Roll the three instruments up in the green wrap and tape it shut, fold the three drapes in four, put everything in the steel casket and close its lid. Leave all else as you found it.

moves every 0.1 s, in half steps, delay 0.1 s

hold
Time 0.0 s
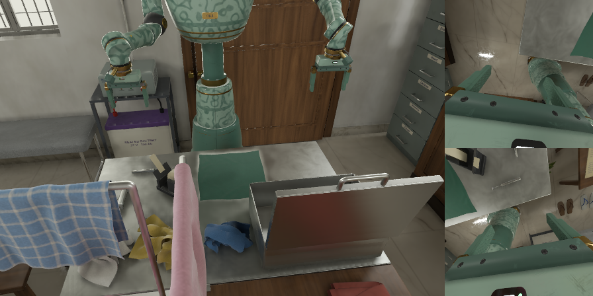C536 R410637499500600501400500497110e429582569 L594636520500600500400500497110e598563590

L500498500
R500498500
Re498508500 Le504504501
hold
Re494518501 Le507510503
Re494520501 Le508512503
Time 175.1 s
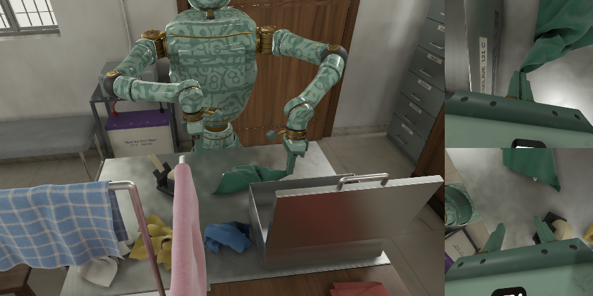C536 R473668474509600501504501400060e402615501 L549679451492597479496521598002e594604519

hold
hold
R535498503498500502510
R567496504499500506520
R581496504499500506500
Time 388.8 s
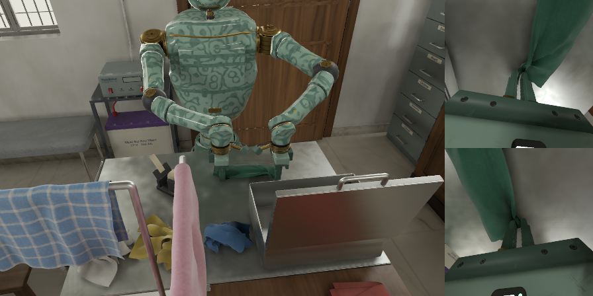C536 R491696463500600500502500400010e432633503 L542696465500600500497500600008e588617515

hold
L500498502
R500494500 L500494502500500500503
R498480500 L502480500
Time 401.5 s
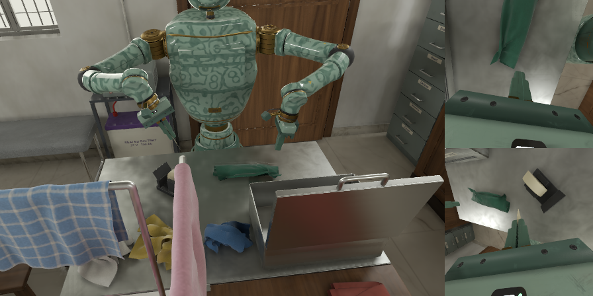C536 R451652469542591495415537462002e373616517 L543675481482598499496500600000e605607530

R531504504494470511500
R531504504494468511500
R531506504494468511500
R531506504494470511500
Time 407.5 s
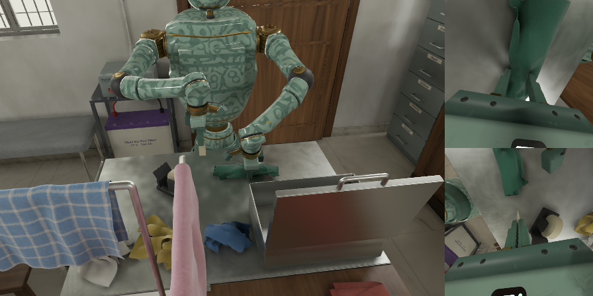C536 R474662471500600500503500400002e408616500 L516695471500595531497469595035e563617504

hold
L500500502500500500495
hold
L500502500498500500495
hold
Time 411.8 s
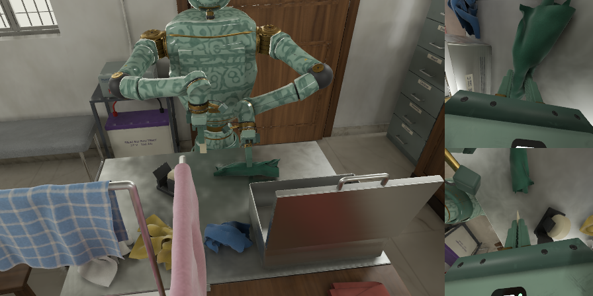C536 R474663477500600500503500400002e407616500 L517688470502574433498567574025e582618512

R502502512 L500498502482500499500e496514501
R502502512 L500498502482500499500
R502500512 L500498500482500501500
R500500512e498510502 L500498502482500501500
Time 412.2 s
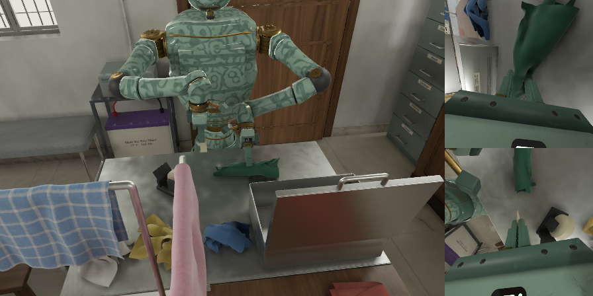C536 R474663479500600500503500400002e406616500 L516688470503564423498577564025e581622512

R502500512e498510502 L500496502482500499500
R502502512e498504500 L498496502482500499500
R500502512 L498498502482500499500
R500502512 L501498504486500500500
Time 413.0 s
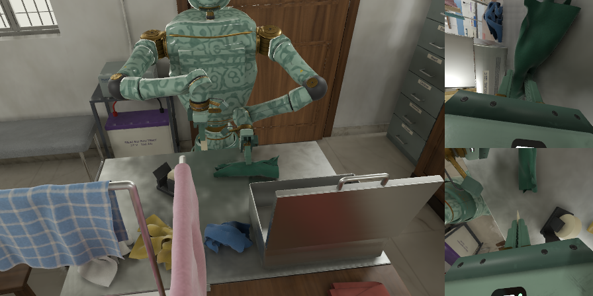C536 R475664483500600500503500400002e405617501 L516688472503547412499588547025e580630514

L499506510
L499504510
L499504510
L499506510
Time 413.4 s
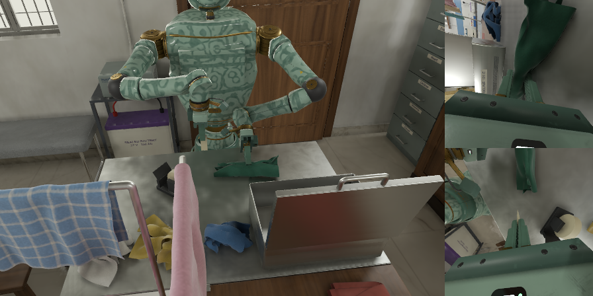C536 R475664483500600500503500400002e405617501 L516689473503547412499588547025e580632515

L499504508
hold
L500498502500502500504
hold
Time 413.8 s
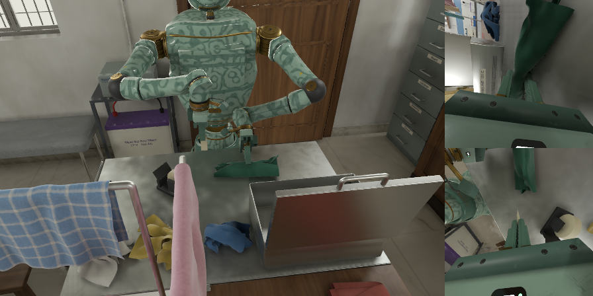C536 R475664483500600500503500400002e405617501 L516690475503547412499588547025e580633515

hold
hold
hold
R518506473
R539514446
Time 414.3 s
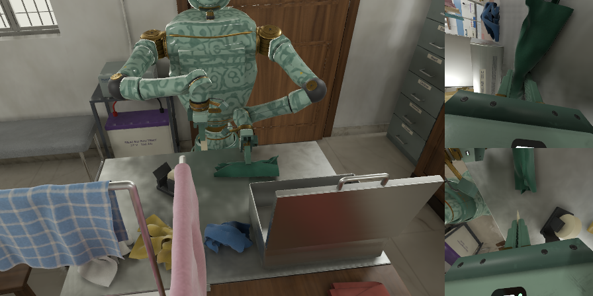C536 R475664483500600500503500400002e405617501 L516690475503547412499588547025e580633515

R545516437
R545516437498500498500 L500500502
R545514437
R542514441
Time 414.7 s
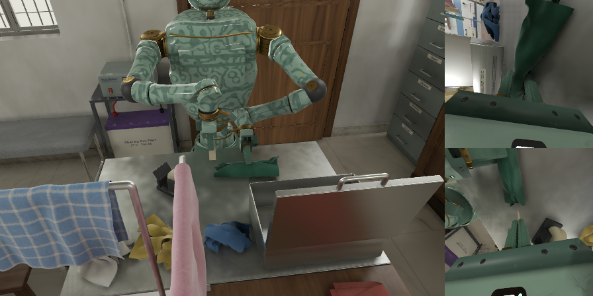C536 R483668470500600501503501400002e418620499 L516690475503547412499588547025e580633515

R525510464
hold
R500498500
hold
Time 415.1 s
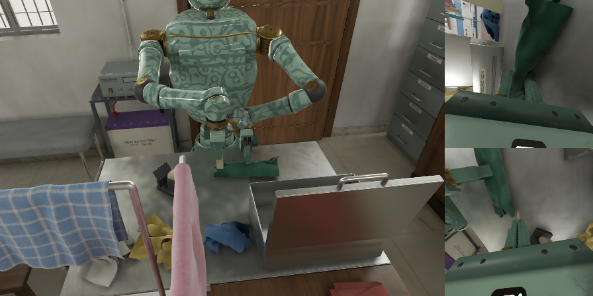C536 R489670462500600500503500400002e428621499 L516691475502547412499588547025e580633515

hold
hold
R505498503
R507498507502500498500
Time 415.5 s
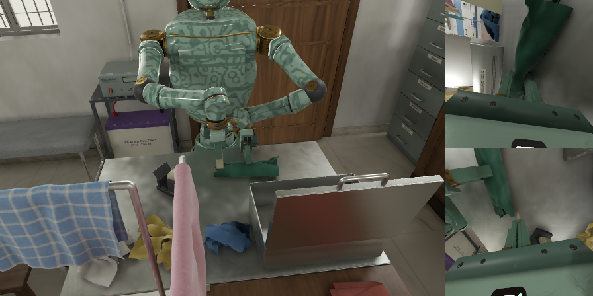C536 R489670462500600500503500400002e428621499 L516691475502547412499588547025e580633515

R509498509
R509498507504500497500
R509498507
R509498509502500500500
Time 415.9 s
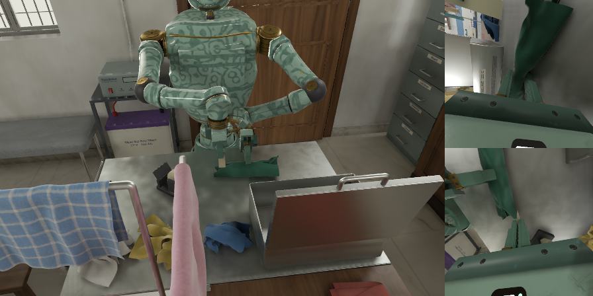C536 R491670463502600502502502400002e429621499 L516691475503547412499588547025e580633515

R511498508502500500500
R511498508504500497500
R509498509
R509500509502500498500
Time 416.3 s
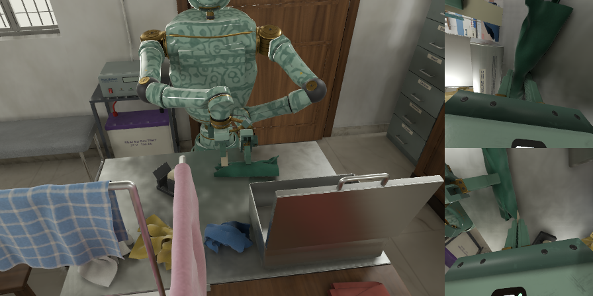C536 R493669465502600504502503400002e430621499 L516691475503547412499588547025e580633515

R509500509504500497500
R509498509
R509498507502500500500
R509498507502500500500
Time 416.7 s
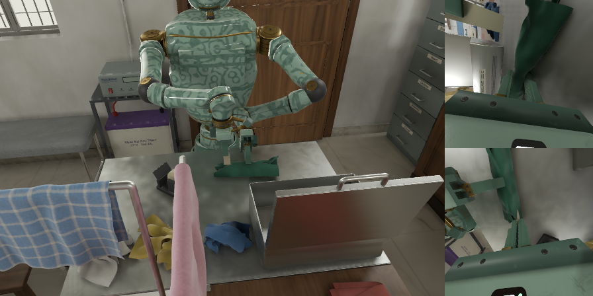C536 R495669466504600506502506400002e431621500 L516691475503547412499588547025e580633515

R509498509504500497500
R509498509
R509498509502498498500
R511498508502500498500
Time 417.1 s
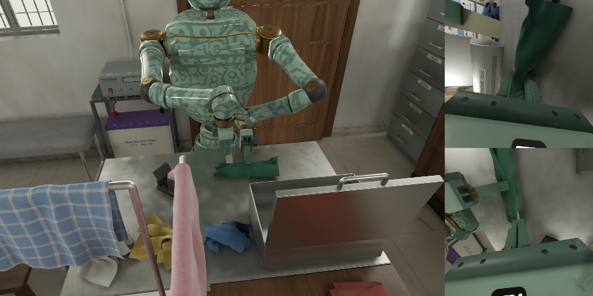C536 R497669468505600508502508400002e433621500 L516691475503547412499588547025e580633515

R511498508504500499500
R509498507504500499500
R509498507
R509500509502500498500
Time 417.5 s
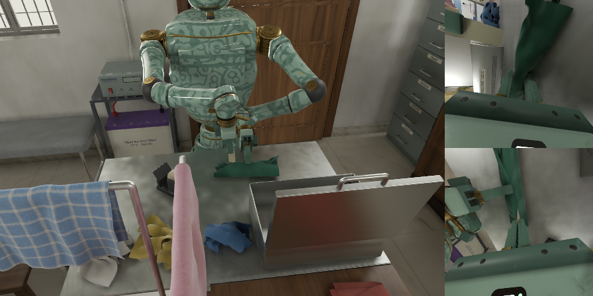C536 R500669469506599510503510401002e434621500 L516691475503547412499588547025e580633515

R509500509504500497500
R509498509
R509498509502500498500
R509498509502500498500
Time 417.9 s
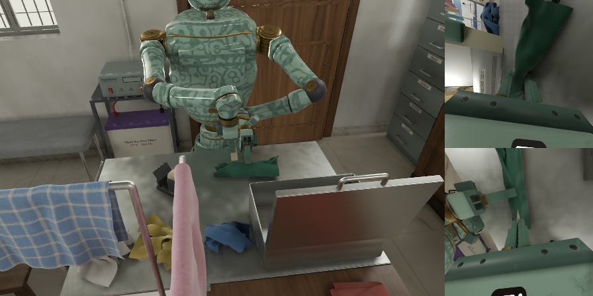C536 R502669471507599512502512401002e436621500 L516691475503547412499588547025e580633515

R509498507504500497500
R509498507
R507500509
R506502511
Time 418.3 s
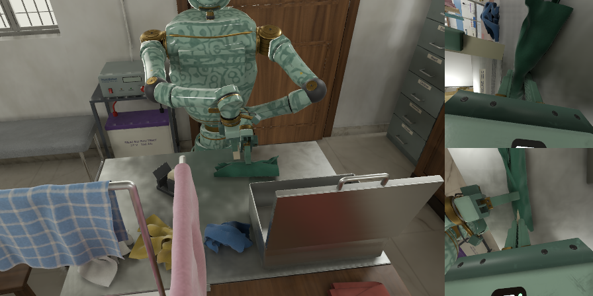C536 R504669472509599514502514401002e437621500 L516691475503547412499588547025e580633515

R504504512
R504504512
R506502511
R506502511
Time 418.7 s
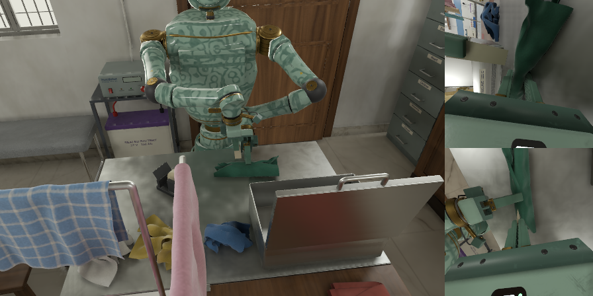C536 R505670475509599514503514401002e437622501 L516691475503547412499588547025e580633515

R506502511
R506502511
R506502511
R505504509
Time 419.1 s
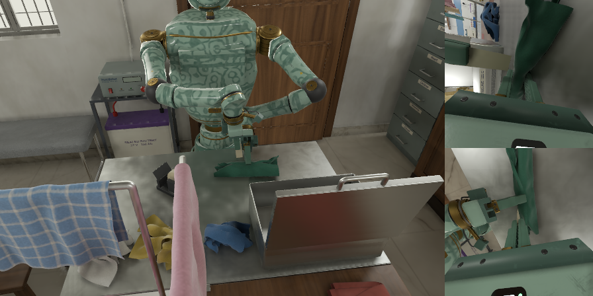C536 R506670477509599514502514401002e437622501 L516691475503547412499588547025e580633515

R505504509
R504502512
R504500512
R505502509
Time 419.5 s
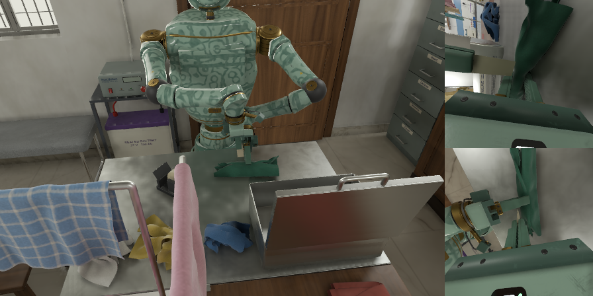C536 R508671479509599514502514401002e437623501 L516691475503547412499588547025e580633515

R505504509
R503506508
R501508504
R500510500
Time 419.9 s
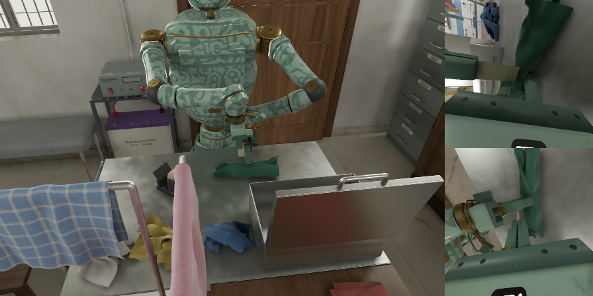C536 R509672480509599514502514401002e438624501 L516691475503547412499588547025e580633515

R500510500
R500510502
R498510502
R498510500
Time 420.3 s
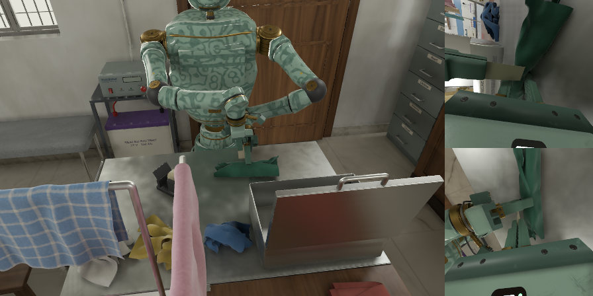C536 R509674480509599514502514401002e438625502 L516691475503547412499588547025e580633515

R500510500
hold
R500502502
hold
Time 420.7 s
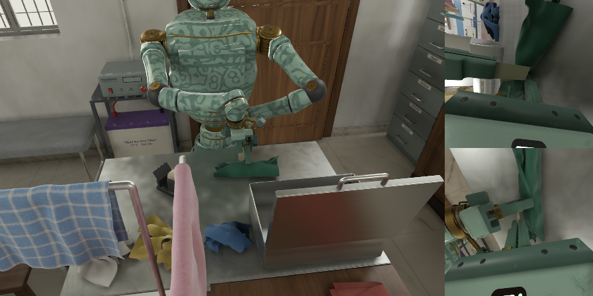C536 R509677480509599514503514401002e438626502 L516691475503547412499588547025e580633515

hold
hold
R499498496
R499500492
R499500490
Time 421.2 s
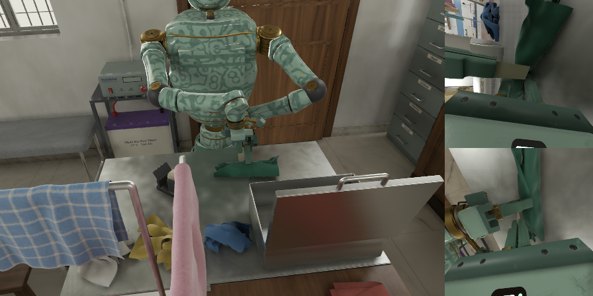C536 R509677480509599514502514401002e438627502 L516691475503547412499588547025e580633515

R499500490
R499500490500500502500
R501500492
R501502492
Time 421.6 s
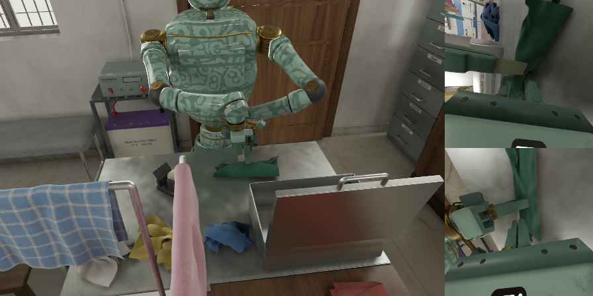C536 R508677477508599514502514401002e439626502 L516691475503547412499588547025e580633515

R501504490
R499504490
R499504492
R501506492
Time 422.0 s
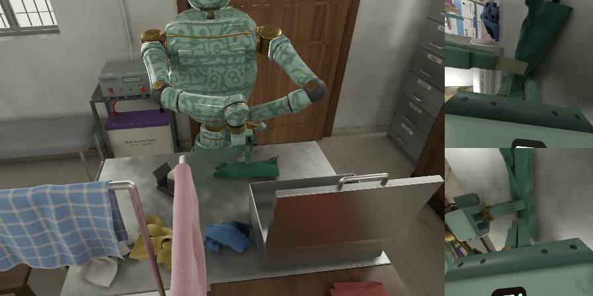C536 R508678475508599514502514401002e441626503 L516691475503547412499588547025e580633515

R501506492
R501504492
hold
hold
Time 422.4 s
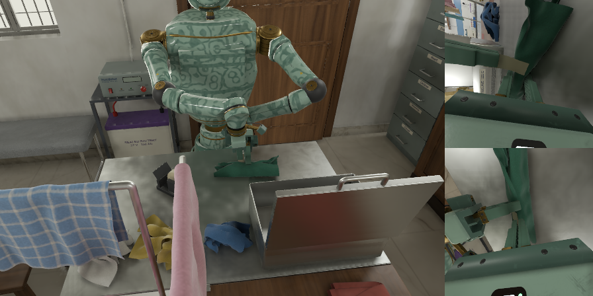C536 R508680473508599514502514401002e442626503 L516691475503547412499588547025e580633515

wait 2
R500502498
R499506496
R499508496
R499508496
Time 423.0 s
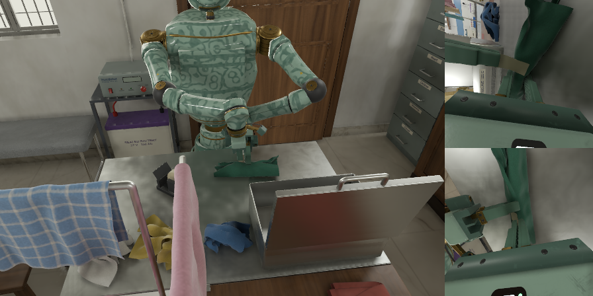C536 R508680473508599514502514401002e443627503 L516691475503547412499588547025e580633515

R499508496
R501508496500498498500
R501510496
R499510496
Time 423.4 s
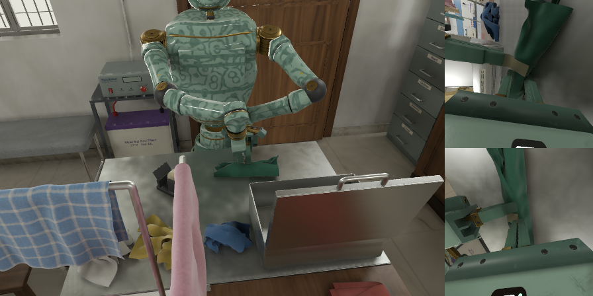C536 R509682472508599514503514401002e444627504 L516691475503547412499588547025e580633515

R499508496
R500506498
R502508500
R500508500
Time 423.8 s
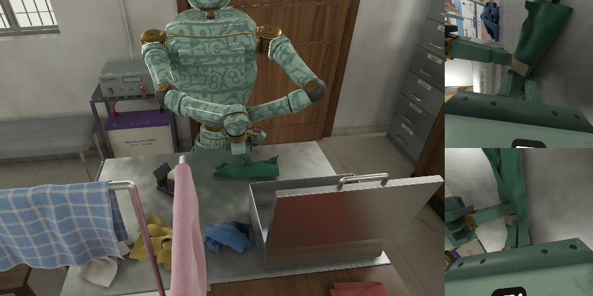C536 R508685471509599514503514401002e445628504 L516691475503547412499588547025e580633515

R500508498
R500508498
R500508502
R500506502
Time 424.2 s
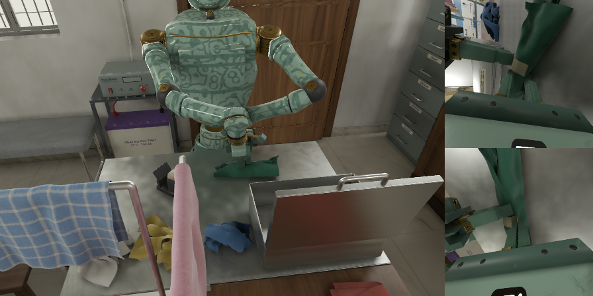C536 R509686470509599514503514401002e446629505 L516691475503547412499588547025e580633515

R498506502
R498508502
R498508502
R500498500
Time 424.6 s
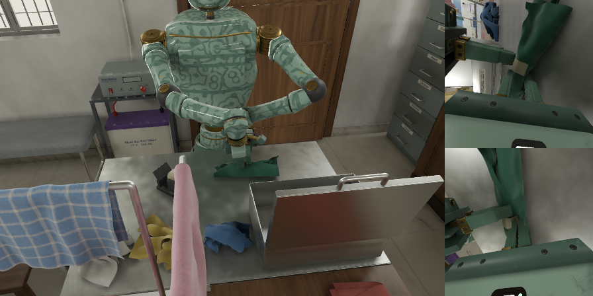C536 R509688470509599514503514401002e445630505 L516691475503547412499588547025e580633515

R500498500 L500498500
hold
hold
hold
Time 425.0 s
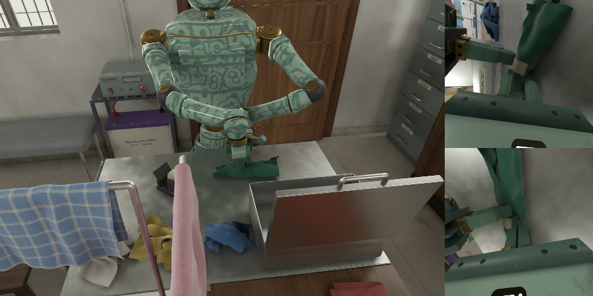C536 R509688470509599514503514401002e446630505 L516691475503547412499588547025e580633515

hold
R500500498500500500510
R499500494500500500514
R499500494
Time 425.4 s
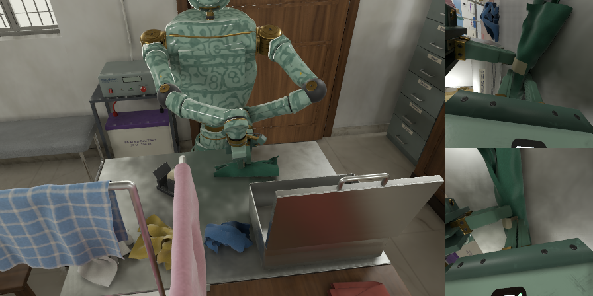C536 R509688470509599514503514401002e446630505 L516691475503547412499588547025e580633515

R501498494500500500509
R501498492
R499498494
R499498496
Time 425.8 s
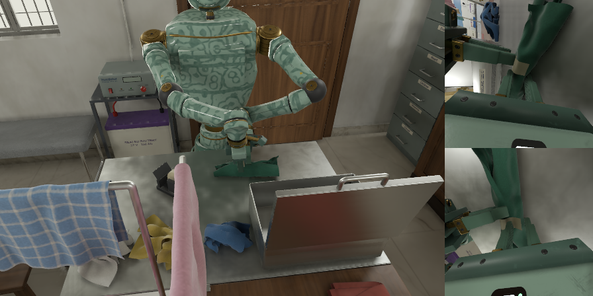C536 R509688468509599514503514401024e448629505 L516691475503547412499588547025e580633515

hold
hold
hold
hold
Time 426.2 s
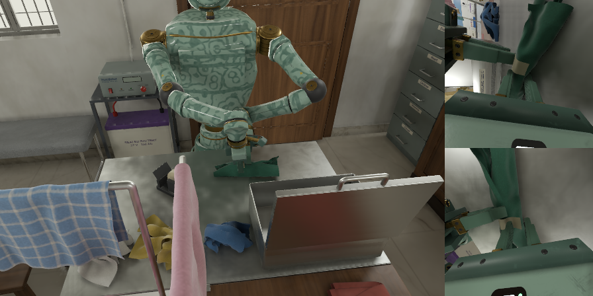C536 R509688468509599514503514401024e448628505 L516691475503547412499588547025e580633515

R500500500498502502500
R502504500496502501500
R504504497494500499500
R502504498494500499500
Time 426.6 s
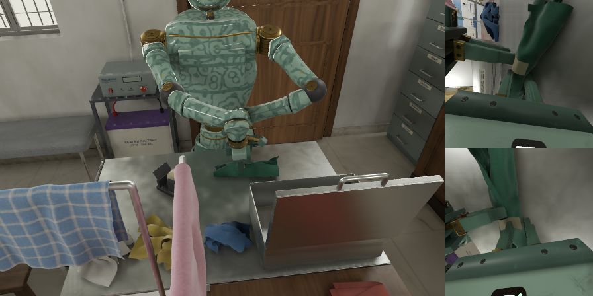C536 R509688467508599513502513401024e448629506 L516691475503547412499588547025e580633515

R502506498494500501500
R502506498492500501500
R500498502500500500500
R498498502
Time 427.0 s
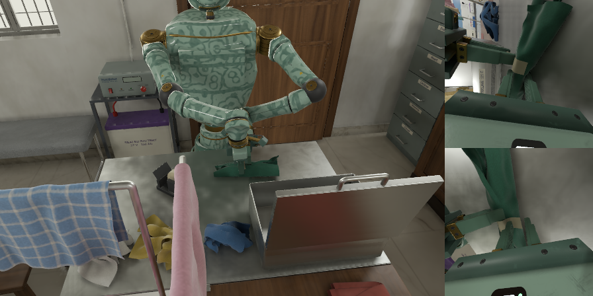C536 R509689467508599508502508400024e447629505 L516691475503547412499588547025e580633515

hold
hold
hold
hold
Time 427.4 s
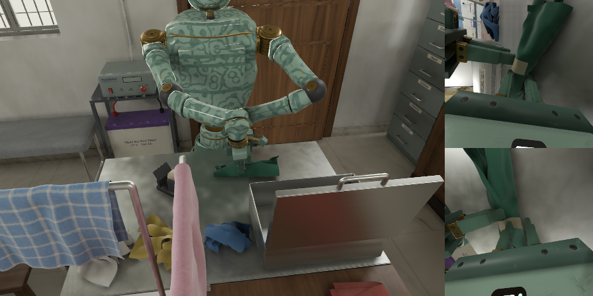C536 R509688467508599510502510400024e448629505 L516691475503547412499588547025e580633515

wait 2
R502500498
R501500494498500498500
R503500492496500499500
R503500492496500499500
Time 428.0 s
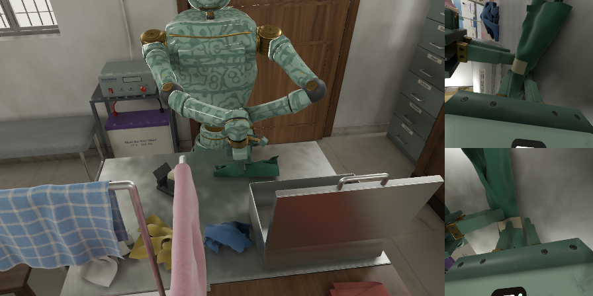C536 R509689466508599510502510400025e448629506 L516691475503547412499588547025e580633515

R503502493 L500500502
R501506496
R499508496
R499510494
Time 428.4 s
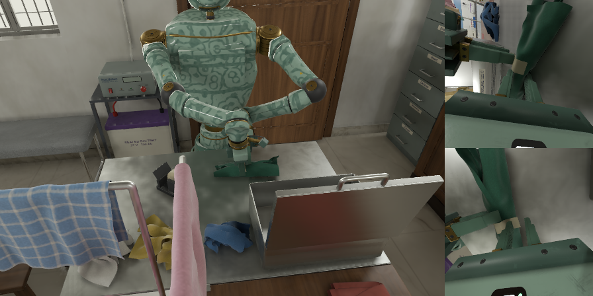C536 R510689465509599508503508400025e449629506 L516691475503547412499588547025e580633515

R500498500
L500500500502500500504
hold
hold
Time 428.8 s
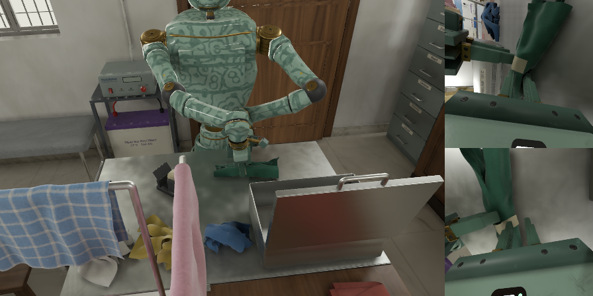C536 R510689464509599508503507400024e450628506 L516690475502547412499589547019e580633516

R500500500 L500502502500500500504
hold
L500502500500500500504
hold
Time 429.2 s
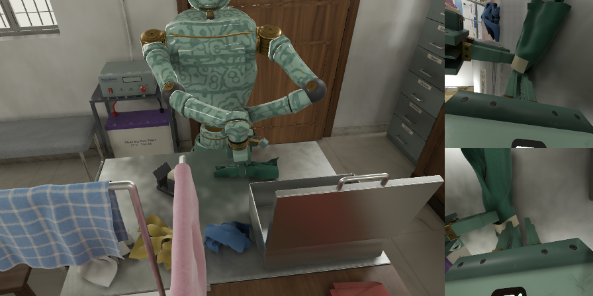C536 R510689464509599508503507400024e450628506 L516690475502546411499589546010e580633516

L500502500502500500504
hold
hold
hold
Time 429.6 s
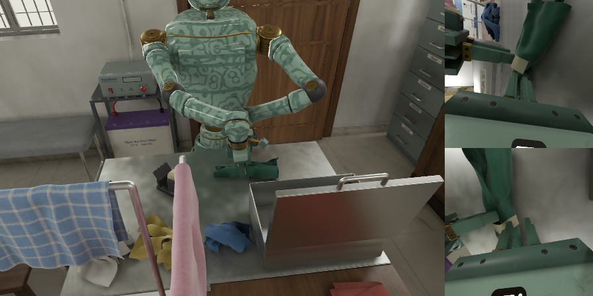C536 R510689464509599508503507400024e450628506 L516690475502546411499589546008e580633516

hold
hold
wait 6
L500498500500500500500
hold
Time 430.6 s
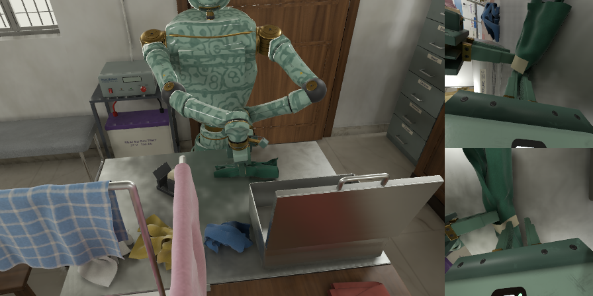C536 R510689464509599508503507400024e450628506 L516690475502546411499589546008e580633516

L500500500
hold
L500498502
hold
hold
